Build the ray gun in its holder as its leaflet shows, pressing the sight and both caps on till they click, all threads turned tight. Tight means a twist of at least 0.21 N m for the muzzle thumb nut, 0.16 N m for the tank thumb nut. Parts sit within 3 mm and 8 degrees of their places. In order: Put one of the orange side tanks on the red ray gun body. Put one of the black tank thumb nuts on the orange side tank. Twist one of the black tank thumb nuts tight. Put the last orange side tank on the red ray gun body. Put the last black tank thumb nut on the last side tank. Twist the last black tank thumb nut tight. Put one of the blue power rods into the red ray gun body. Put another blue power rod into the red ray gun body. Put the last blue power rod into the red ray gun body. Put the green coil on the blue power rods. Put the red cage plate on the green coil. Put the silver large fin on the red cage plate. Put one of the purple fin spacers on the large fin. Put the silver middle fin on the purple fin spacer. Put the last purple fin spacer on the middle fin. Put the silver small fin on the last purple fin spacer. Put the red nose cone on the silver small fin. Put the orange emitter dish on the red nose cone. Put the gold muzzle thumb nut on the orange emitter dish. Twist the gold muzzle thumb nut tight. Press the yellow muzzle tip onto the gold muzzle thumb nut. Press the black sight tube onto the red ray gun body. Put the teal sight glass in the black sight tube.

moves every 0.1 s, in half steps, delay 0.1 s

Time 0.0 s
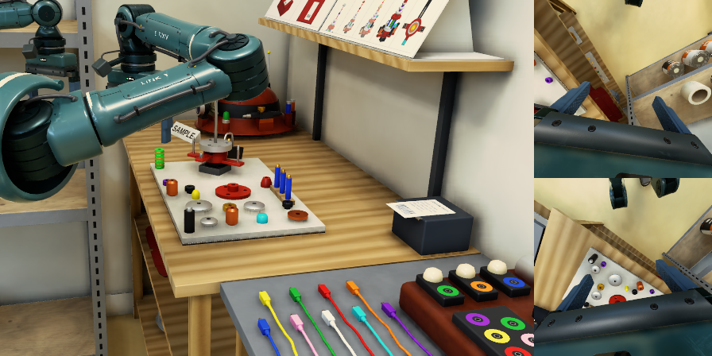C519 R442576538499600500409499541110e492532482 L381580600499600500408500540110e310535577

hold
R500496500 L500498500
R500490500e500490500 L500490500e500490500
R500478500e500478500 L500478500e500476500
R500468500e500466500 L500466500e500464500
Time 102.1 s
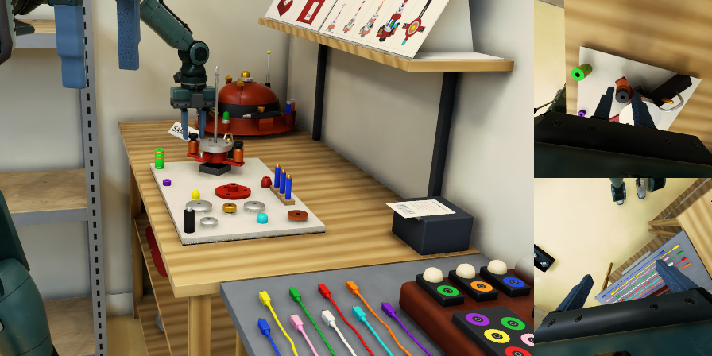C519 R462524404500600501520499598110e418480343 L457603634499600501586500551031e414501593

L500500500498392501500
L500500500500392500500e494502502
L500500500500392500500
L502500499500390500500
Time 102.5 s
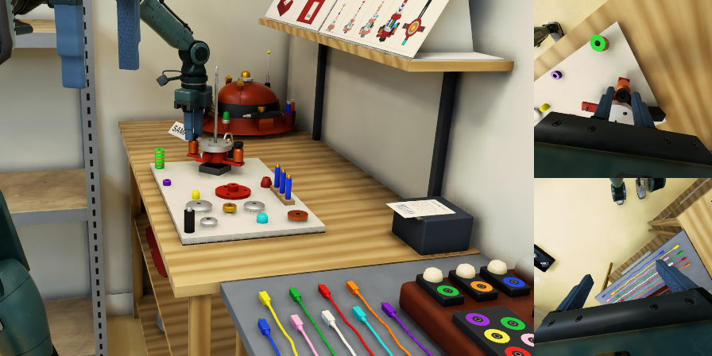C519 R462524404500600501520499598110e418480343 L457603634499600501525500597031e413501593

L499502498500390500500
L500500500500392500500
L500498500500390500500
L500500500500390500500
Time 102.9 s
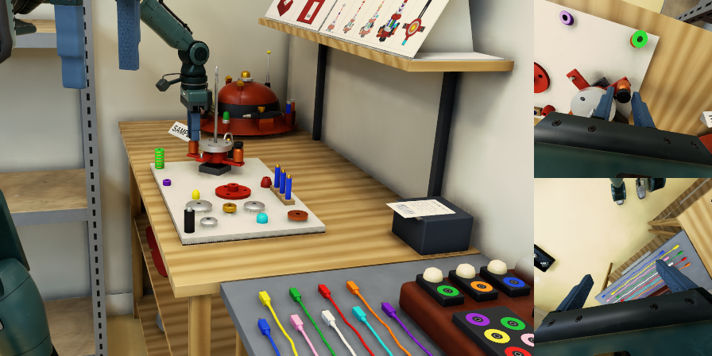C519 R462524404500600501520499598110e418480343 L457603634499600501449499586031e414501593

L500500500500392500500
L500500500500392500500
L500500500500392500500
L500500500500398500500
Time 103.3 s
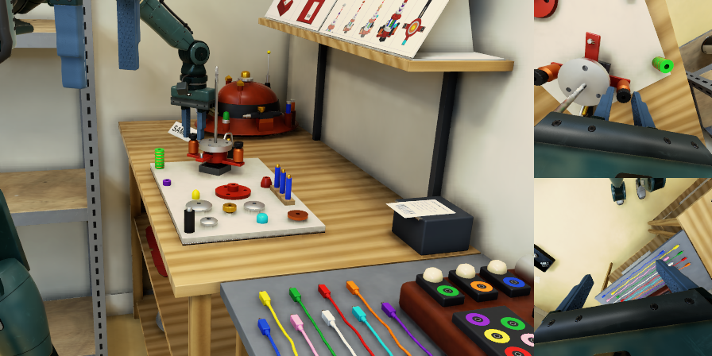C519 R462524404500600501520499598110e418480343 L457603634499600501403499525031e414501593

L500500500499434498500
hold
L500500500500496500500
L500500500500500500483
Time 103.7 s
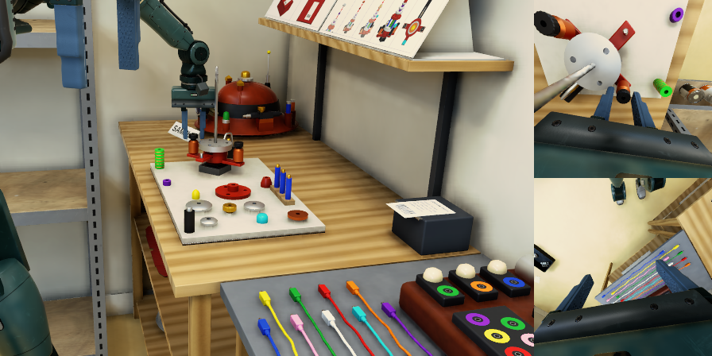C519 R462524404500600501520499598110e418480343 L457603634499600500401499486031e414501593

hold
hold
hold
L500500500500508500500
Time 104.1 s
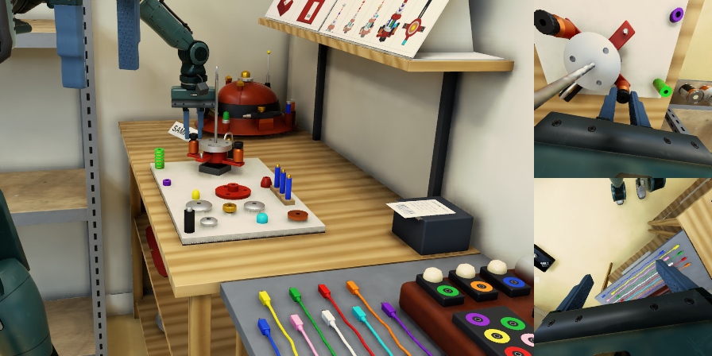C519 R462524404500600501520499598110e418480343 L457603634499600500401499486022e414501593

L500500500500544500492
L500500500500582500500
L500500500500602500500
L502500499500608500500
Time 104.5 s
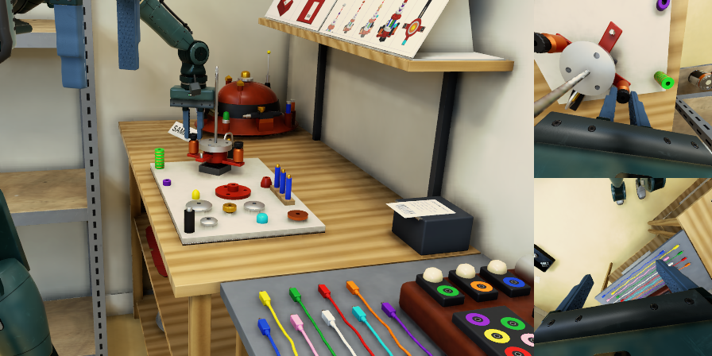C519 R462524404500600501520499598110e418480343 L457603634499600500403499525021e414501593

L502500499500608500500
L502500499500610500500
L502500499500610500500
L502500499502608499500
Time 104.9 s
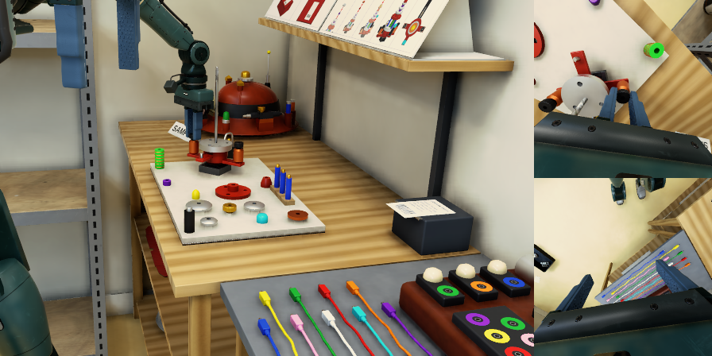C519 R462524404500600501520499598110e418480343 L457603634498600500449499586021e414501593

L502500499500608497500
L502500499499608498500
L503500500500610500500
L502498499502608499500
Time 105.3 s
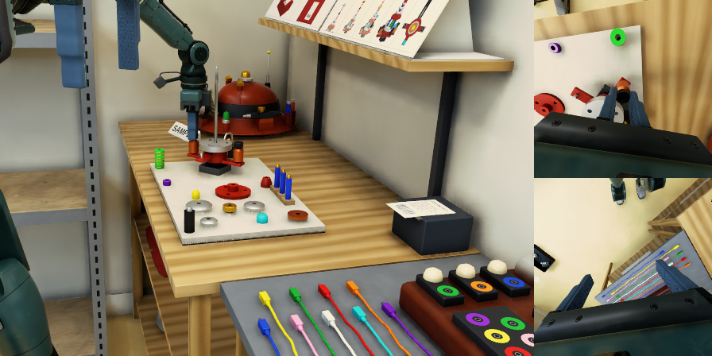C519 R462524404500600501520499598110e418480343 L456603634498600500525500597021e414502593

L502500499499608498500
L502500499499608498500
L503500497499608498500
L503498497499608498500
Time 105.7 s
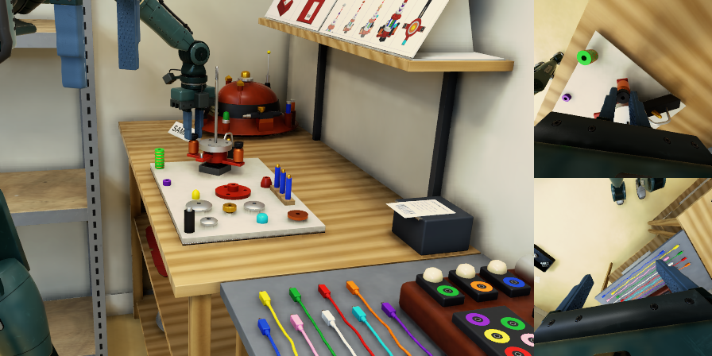C519 R462524404500600501520499598110e418480343 L456603634498600501586501552021e413502593

L502498499499608498500
L500500497499610498500
L500500497500610500500
L500500497500606500500
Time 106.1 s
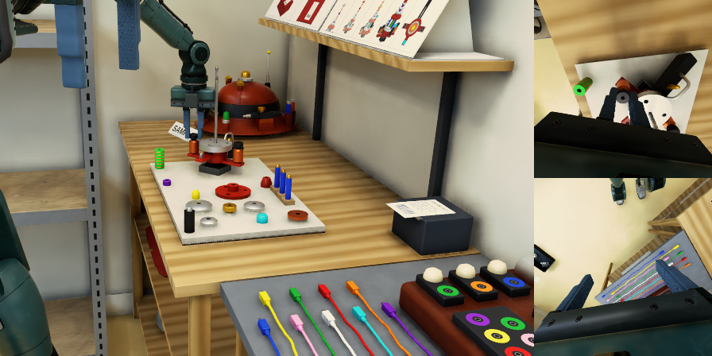C519 R462524404500600501520499598110e418480343 L457603634499600500598501478022e413502593

L499500496500570500500
hold
hold
hold
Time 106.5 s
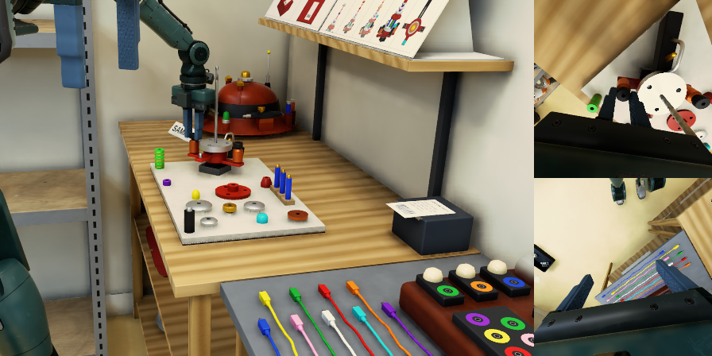C519 R462524404500600501520499598110e418480343 L457603634499600501582502442023e413502593

L503500500500502500510
L503500500500502500509
hold
hold
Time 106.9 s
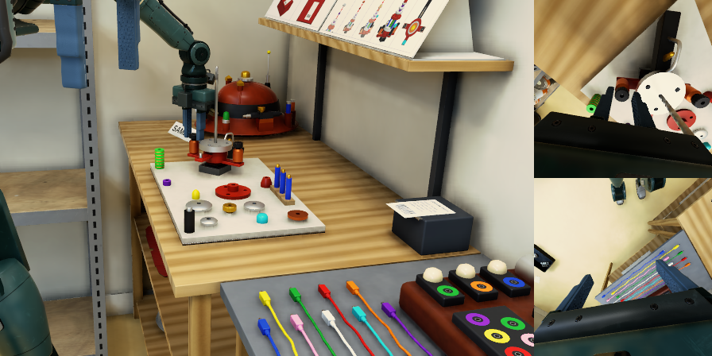C519 R462524404500600501520499598110e418480343 L457603634499600501581502441032e413502593

L498492501
L498478501
L500462500503498497493e471480503
L499448498506494495500e461470503
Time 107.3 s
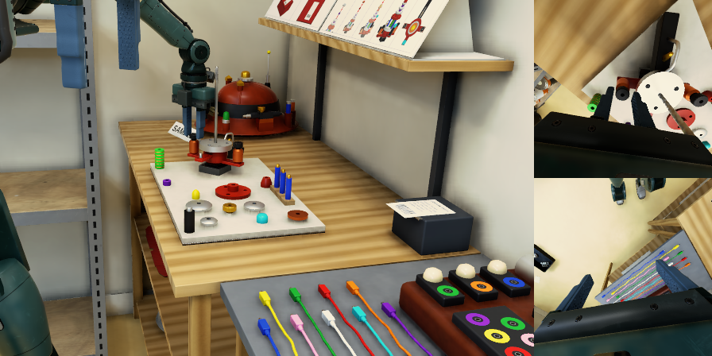C519 R462524404500600501520499598110e418480343 L457600634499600501581502442028e411499594

L495452491508490494500e460458499
L489468478511488494500
L483486457513486494500
L478496438518484490500
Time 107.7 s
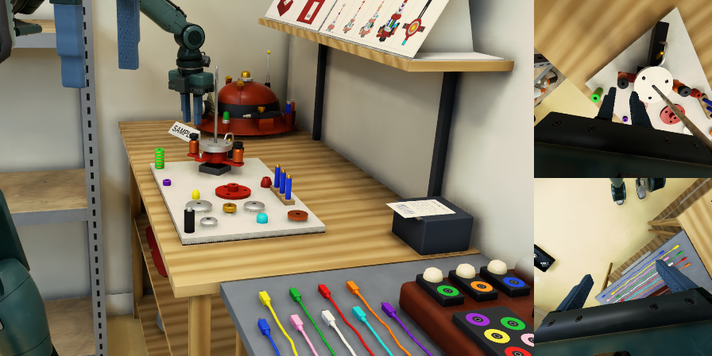C519 R462524404500600501520499598110e418480343 L455592631503600508585502448025e403490593

L488502429520482489500
L516504428520480489500
L543510433519478492500
L567514437521478491500
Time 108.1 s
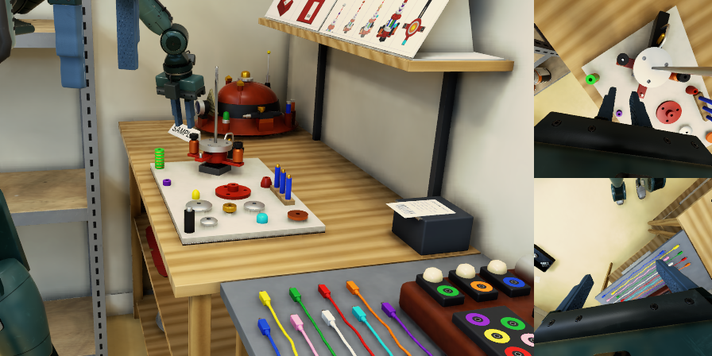C519 R461524404500600501520499598110e418480343 L455592617509597523591502459025e403483591

L581514438524476491500
L588512440526476491500
L588512440526476491500
L587512442528476493500
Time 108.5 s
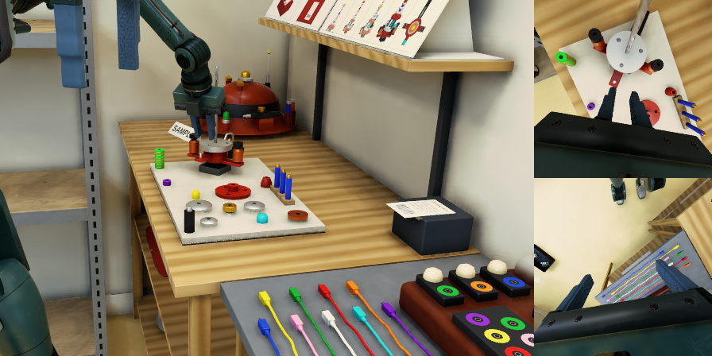C519 R462524404500600501520499598110e418480343 L472595603509591541597501475025e414497593

L584512441527476496500
L583512440526476497500
L580510440526478497500
L575510443524480498500e588594440
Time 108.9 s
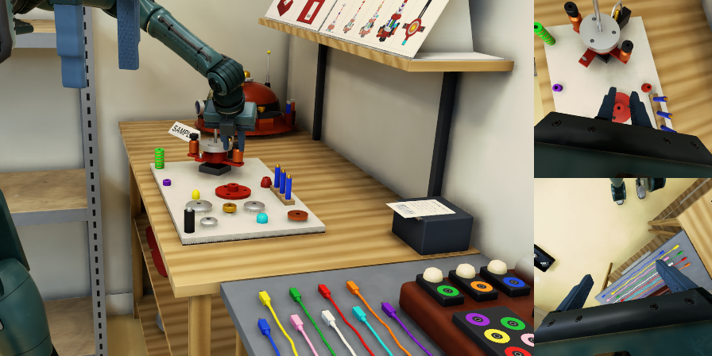C519 R462524404500600501520499598110e418480343 L490598590504581558600501492025e429522587

L565508457521482501500
L556506477518486500500
L548506507513490500500
L543504540
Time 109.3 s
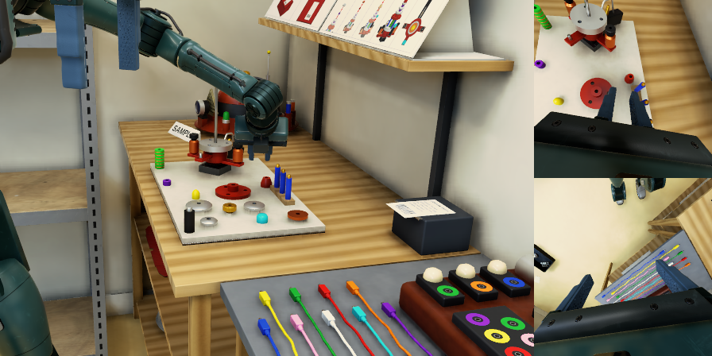C519 R462524404500600501520499598110e418480343 L503599582497572570600501504025e443533575

L537502558
L529502557500500500500
L520506540
L511512520
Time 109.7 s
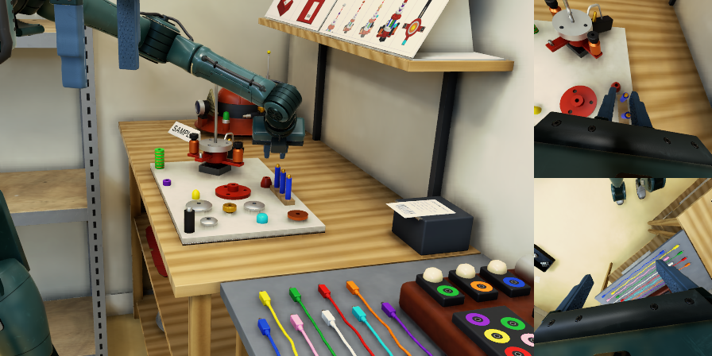C519 R462524404500600501520499598110e418480343 L510600593495571571600501506025e445534573

L504514507
hold
hold
hold
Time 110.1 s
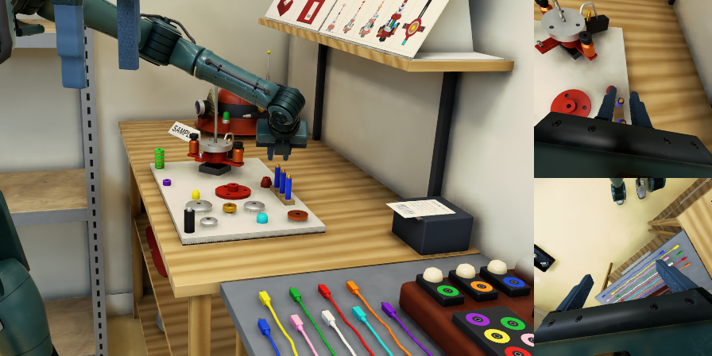C519 R462524404500600501520499598110e418480343 L511602595496571571600501505025e446534572

L500500500
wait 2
L502512499
L502524499
L500536500
L500538500
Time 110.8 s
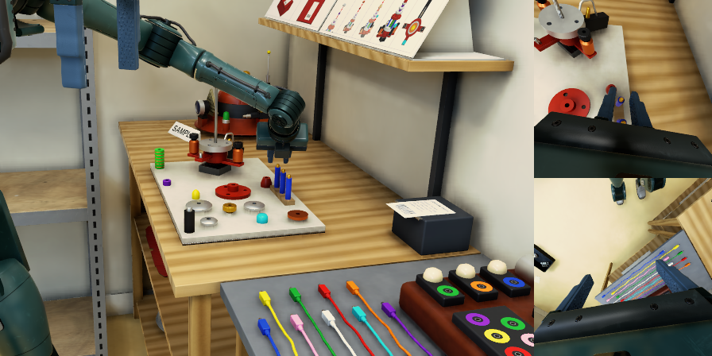C519 R462524404500600501520499598110e418480343 L511605594496571571600501505025e447537571

L500532500
L500518500
L500508500502500499500
hold
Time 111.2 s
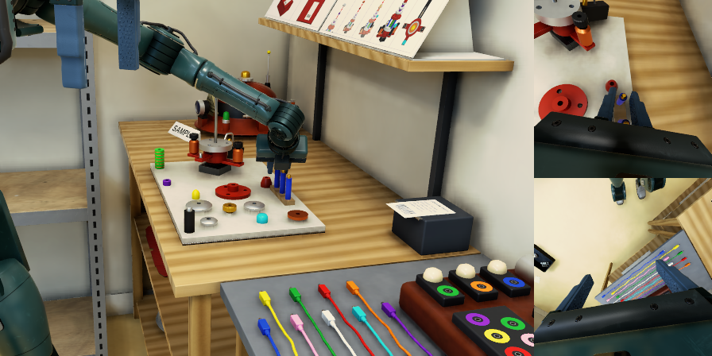C519 R462524404500600501520499598110e418480343 L511611595496570571600501505025e447539569

hold
L500500500500500500482
hold
hold
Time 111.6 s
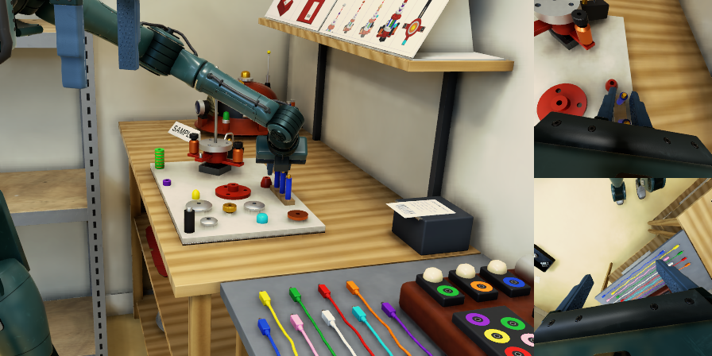C519 R462524404500600501520499598110e418480343 L511611594496570571600500505021e447539568

hold
hold
hold
L500496500500500500495
L500486500
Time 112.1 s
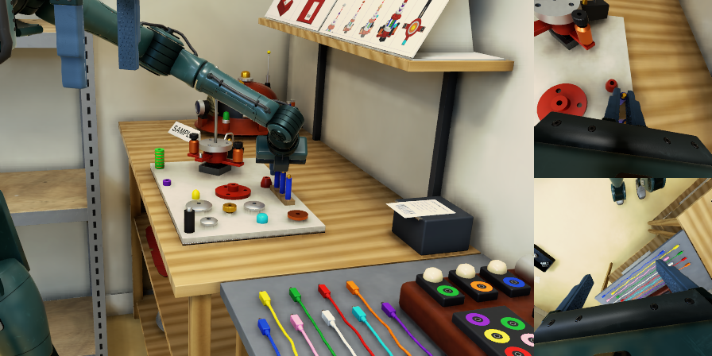C519 R462524404500600501520499598110e418480343 L511611594496570571600500505011e447539569

L500472503
L492462512
L483456524
L466454544
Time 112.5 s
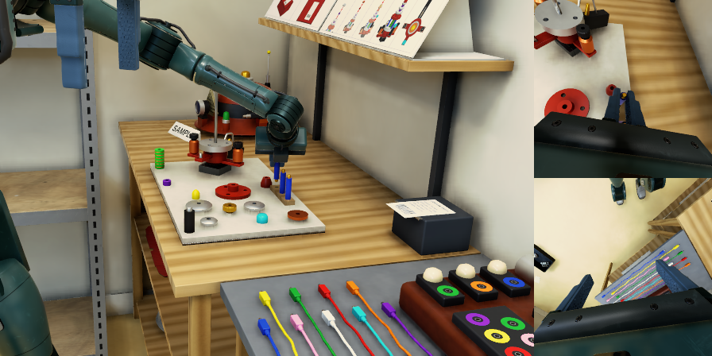C519 R462524404500600501520499598110e418480343 L510604597496570571600500505011e445535573

L453454562
L446452573
L443450575
L440452575
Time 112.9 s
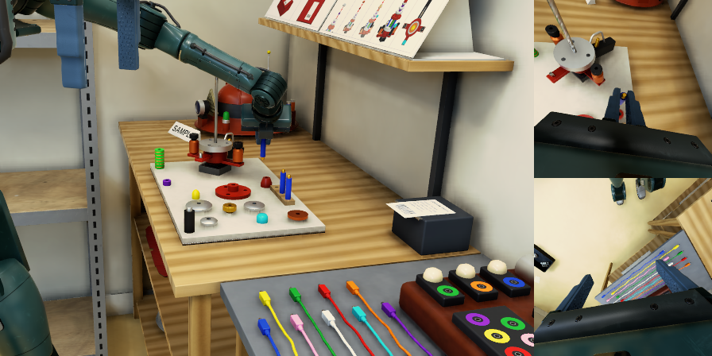C519 R462524404500600501520499598110e418480343 L499594611496570571600500505011e434524584

L439454574
L434466565
L431480552
L438496535
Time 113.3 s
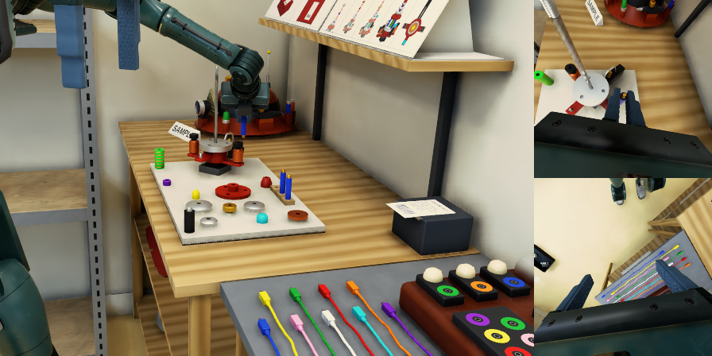C519 R462524404500600501520499598110e418480343 L486586625496570571600500505011e422511591

L451506522
L472516510
L488518505
L498514501
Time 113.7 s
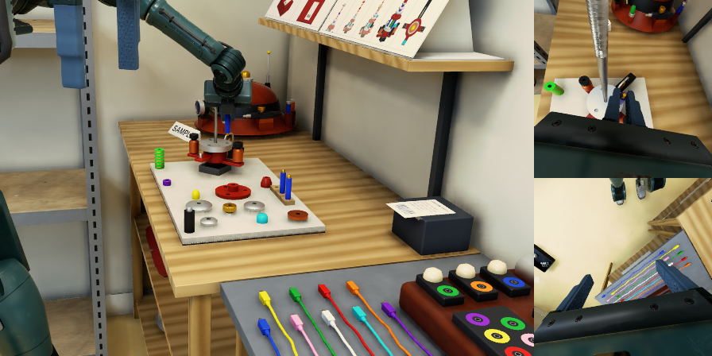C519 R462524404500600501520499598110e418480343 L479588628496570571600500505011e419507592

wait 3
L500500500
hold
hold
L500502500
L500504500
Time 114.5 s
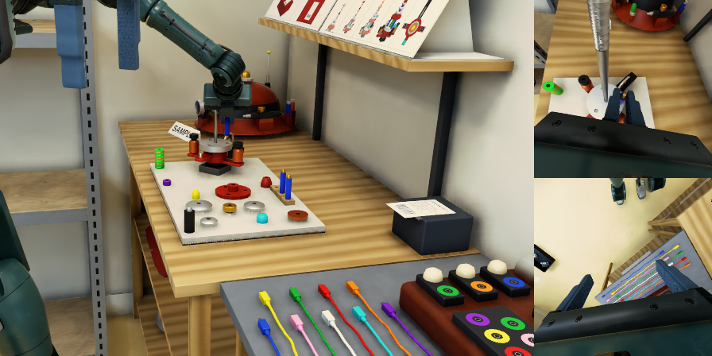C519 R462524404500600501520499598110e418480343 L479589628496570571600500506011e419508592

L500508500
L500510500
L500512500
L500512500
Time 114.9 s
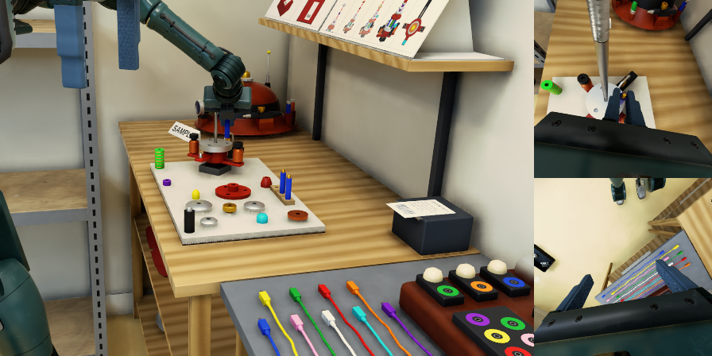C519 R462524404500600501520499598110e418480343 L479591628496570571600501506011e420509592

L500514500
L500516500
L500512500
hold
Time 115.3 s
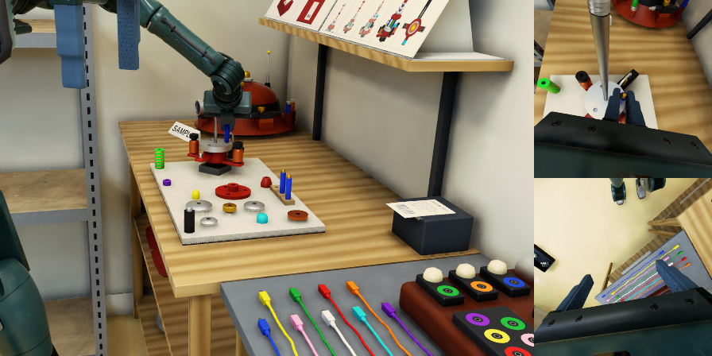C519 R462524404500600501520499598110e418480343 L479594628496570571600501505011e421510592

hold
hold
L500500500500500500510
L500500500500500500508
hold
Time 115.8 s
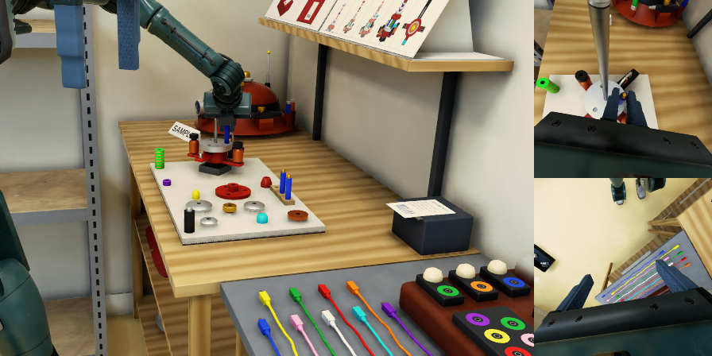C519 R462524404500600501520499598110e418480343 L479594628496570571600500505019e421510592

hold
L501494494
L501484486
L505476475500502500506
L507472468500504500500
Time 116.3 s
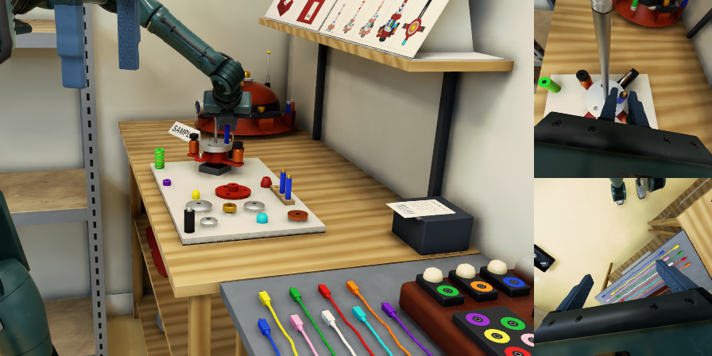C519 R462524404500600501520499598110e418480343 L479592626496570571600500505019e420509592

L515480464501510502500
L523494465503518500500
L535508461504526499500
L543512457507532499500
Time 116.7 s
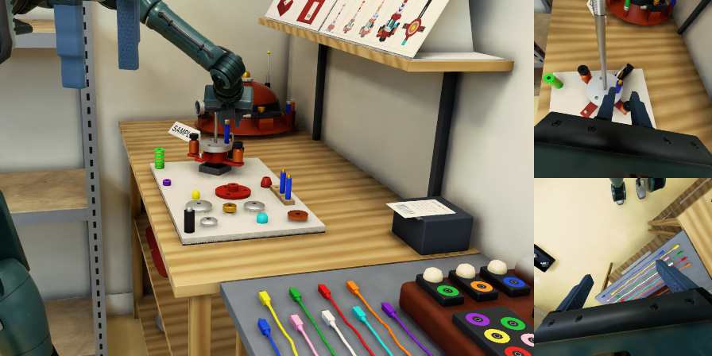C519 R462524404500600501520499598110e418480343 L483589619503569572600501496025e420509592

L549514452507536499500
L550516451507536499500
L550516451506536498500
L550514451506538498500
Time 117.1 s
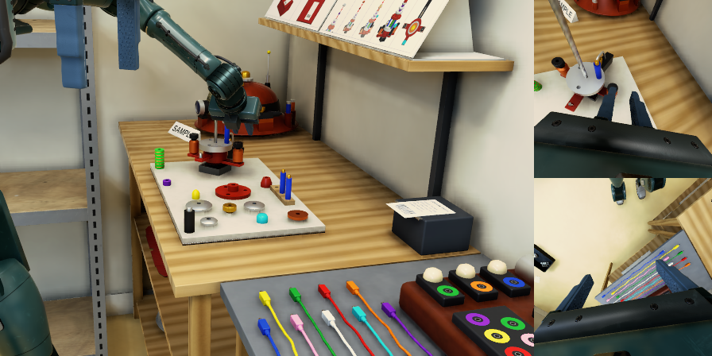C519 R462524404500600501520499598110e418480343 L493592609521566572596501471025e423514591

L550514451506538498500
L549514449506538498500
L548516448505538496500
L549514449505536496500
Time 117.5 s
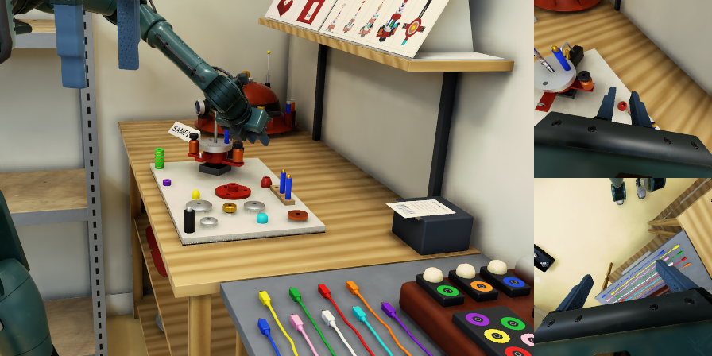C519 R462524404500600501520499598110e418480343 L503595598542562566584501446025e425518589

L547514451505534496500e516514492
L543512454505532496500e516512492
L537510459503528495500
L526510471502522496500
